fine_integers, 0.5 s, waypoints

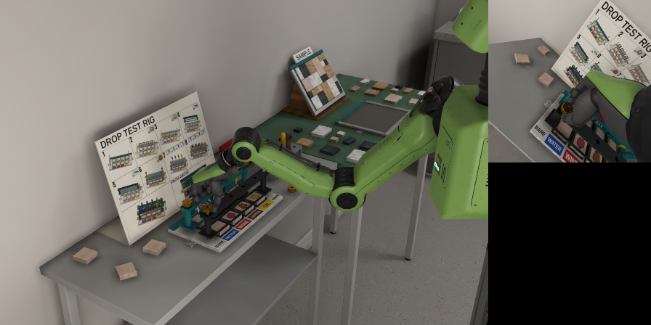R 634 -273 103, 0 0 -100, 93 -35 0, 11, tips 15 28 124, 16 65 125, 6 44 65, -10 42 58. Base. Camera 518 1104 972, 1 -88 -47, -100 -1 0
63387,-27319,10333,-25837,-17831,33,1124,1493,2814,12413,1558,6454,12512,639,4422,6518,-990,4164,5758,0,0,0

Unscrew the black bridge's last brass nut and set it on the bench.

63363,-27326,11660,-25848,-17837,26,0,1593,3751,12163,1707,5324,12209,638,4420,6282,-989,4214,5650,-5,0,-1
